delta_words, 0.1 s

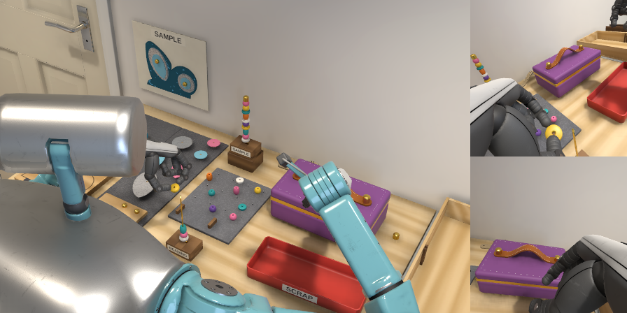R 158 805 903, -31 87 39, 78 0 63, 13, tips 15 27 124, 16 67 126, 6 44 74. L -136 857 997, 30 88 -36, -77 1 -64, 7, tips 17 -30 107, 18 -60 108, 7 -44 65. Base. Camera 1026, 0 61 79, 100 0 0

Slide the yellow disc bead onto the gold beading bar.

R right 0 open 1t500500500i500500500m500500500 L left 2 up 3 near 4 tipnear 1 cw 1 close 4t500499498i500504498m500500500 B500500500
